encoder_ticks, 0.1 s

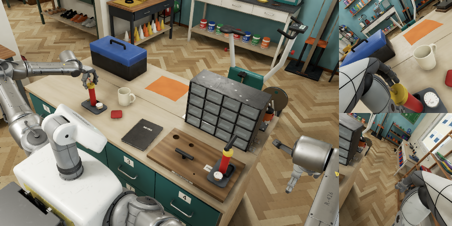R joints 50 125 -41 95 -72 66 -161, 463 -578 363, 0 0 -100, 93 -36 0, 104, tips 9 -10 133, 25 112 135, 7 113 135, -11 113 131. L joints 96 97 -108 101 86 -40 33, 635 575 167, -2 -1 -100, -100 -9 2, 51, tips 13 -17 134, 26 -84 135, 7 -85 135, -11 -44 71. Torso joints 707. Base. Camera -200 -466 1026, 67 39 -64, 54 -84 6
2622,3469,1576,3127,1231,2794,214,104,9,-10,133,25,112,135,7,113,135,-11,113,131,3140,3153,823,3195,3027,1593,2426,51,13,-17,134,26,-84,135,7,-85,135,-11,-44,71,707,0,0,2048

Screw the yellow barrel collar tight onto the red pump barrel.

2622,3469,1576,3126,1231,2793,214,104,9,-10,133,25,112,135,7,113,135,-11,113,131,3140,3137,807,3247,2814,1474,2838,51,13,-17,134,26,-85,135,7,-85,135,-11,-44,71,708,0,0,2048
